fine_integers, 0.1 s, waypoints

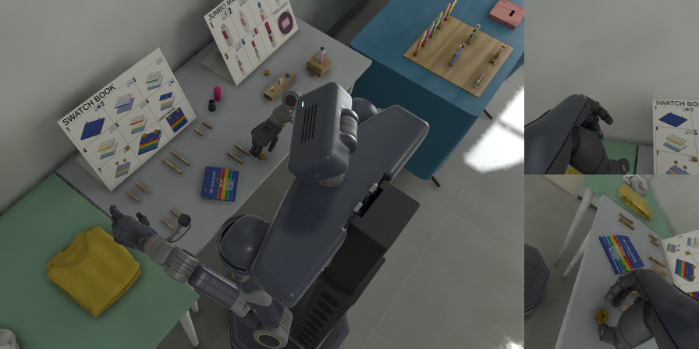R 365 -239 838, 0 0 -100, 27 96 0, 32, tips 15 24 124, 23 70 125, 6 70 126, -10 40 66, -22 39 60. L 441 280 1072, 75 -32 -57, -65 -50 -57, 38, tips 15 -10 124, 15 -83 126, 6 -44 74, -10 -40 66, -21 -39 59. Base. Camera -141 498 2226, 28 -41 -87, -77 -63 5
36465,-23947,83767,-4279,-31123,-19,3170,1518,2353,12404,2342,7009,12530,621,7037,12568,-989,4010,6638,-2165,3886,5998,44085,28000,107194,-22038,14623,-13535,3782,1495,-1032,12430,1524,-8266,12569,631,-4362,7432,-1011,-4027,6623,-2124,-3947,5900,0,0,0

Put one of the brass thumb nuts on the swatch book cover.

36436,-23963,81469,-4478,-31059,-129,3210,1530,2319,12411,2342,6915,12526,620,6961,12473,-998,4043,6614,-2073,3886,5950,44034,27961,107185,-22108,14638,-13532,3834,1498,-1019,12433,1532,-8185,12527,632,-4318,7409,-1017,-4060,6603,-2156,-3966,5861,-7,1,-4
